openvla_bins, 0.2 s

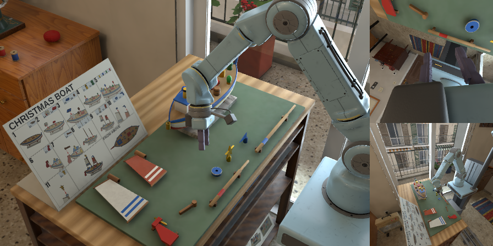R 50 65 1284, 5 97 24, 29 -24 93, 41. Base. Camera 1054, 0 -76 -65

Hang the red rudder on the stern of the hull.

108 153 107 143 144 117 144 128 128 128
